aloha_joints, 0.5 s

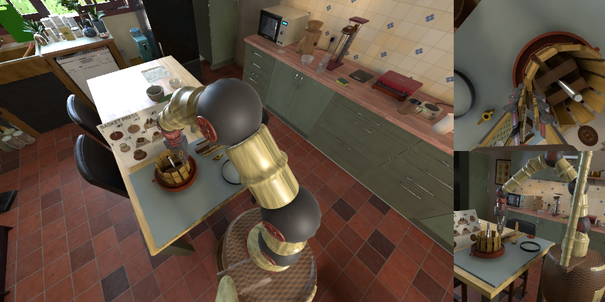R joints -26 13 26 95 0 47 -129, 532 244 197, 0 0 -100, 43 90 0, 9. Torso joints 356. Base. Camera 46 172 911, 53 -19 -82, -33 -94 0
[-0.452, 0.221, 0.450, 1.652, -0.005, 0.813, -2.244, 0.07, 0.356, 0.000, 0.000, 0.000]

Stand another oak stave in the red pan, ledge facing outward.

[-0.447, 0.249, 0.417, 1.674, 0.007, 0.801, -2.255, 0.00, 0.356, 0.000, 0.000, 0.000]
